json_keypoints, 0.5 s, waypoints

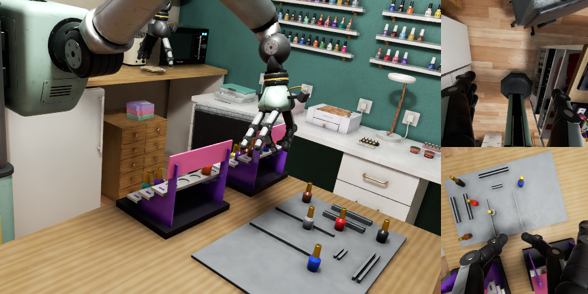R 330 -632 1090, -8 -32 -94, -98 21 1, 23, tips 0 -21 145, 23 102 129, 0 20 147, -23 103 129. L 584 79 1158, 0 0 -100, 0 -100 0, 126, tips 0 76 145, 23 -74 147, 0 -74 147, -23 -74 147. Base. Camera -496 -1032 1397, 77 54 -34, 61 -78 14
{"right": {"points": [339.4, -594.3, 1203.5, 350.9, -636.9, 1089.9, 309.2, -628.1, 1090.3], "thumb": [0.0, -20.7, 144.9], "index": [23.0, 102.4, 129.1], "middle": [0.0, 19.6, 147.0], "ring": [-23.0, 102.6, 129.3]}, "left": {"points": [584.5, 78.9, 1278.4, 584.4, 6.1, 1158.3, 584.4, 152.2, 1158.5], "thumb": [0.0, 75.7, 144.9], "index": [23.0, -74.0, 146.6], "middle": [0.0, -74.0, 146.6], "ring": [-23.0, -74.0, 146.6]}, "base": [0.0, 0.0, 0.000]}

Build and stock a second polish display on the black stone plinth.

{"right": {"points": [380.2, -762.6, 1158.1, 403.6, -802.0, 1045.2, 360.9, -804.0, 1045.1], "thumb": [0.0, -20.6, 144.9], "index": [23.0, 101.8, 129.9], "middle": [0.0, 20.3, 146.9], "ring": [-23.0, 102.8, 129.2]}, "left": {"points": [585.5, 78.8, 1277.9, 585.1, 6.0, 1157.7, 585.1, 152.1, 1158.0]}, "base": [0.2, 0.0, 0.000]}
